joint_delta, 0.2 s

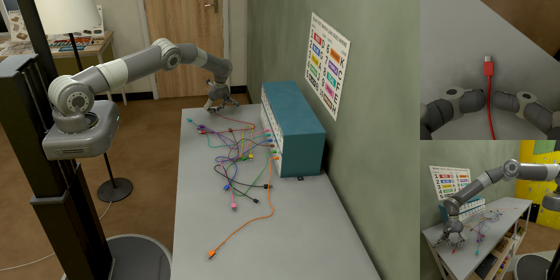R joints -37 79 17 45 -20 63 -9, 557 575 21, -13 22 -97, 83 55 2, 7, tips 0 -17 157, 30 121 160, 0 13 159, -30 125 157. Torso joints 890. Base. Camera 510 -1015 893, 0 83 -55, 100 -4 -5

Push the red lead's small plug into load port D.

R489528505451484538443501t500501501i500504496m500501501r500499499 B500500500
